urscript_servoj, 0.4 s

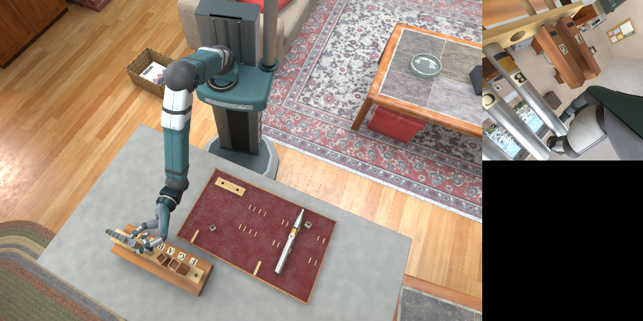R joints 2 48 100 -70 -97, 787 -64 280, 74 -63 25, 64 77 3, 14, tips 15 26 124, 16 68 125, 6 43 74. Torso joints 700. Base. Camera 861 331 1154, -42 -15 -89, -24 97 -5
servoj([0.0398, 0.8404, 1.7400, -1.2252, -1.6984])
rq_move(217)
set_thumb([0.015, 0.026, 0.124])
set_index([0.016, 0.068, 0.125])
set_middle([0.006, 0.043, 0.074])
set_torso([0.700])
set_base([0.000, 0.000, 0.0000])

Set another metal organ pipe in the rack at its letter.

servoj([0.0450, 0.6792, 1.7673, -0.8228, -1.4194])
rq_move(218)
set_middle([0.007, 0.043, 0.074])
set_base([0.000, 0.000, -0.0003])
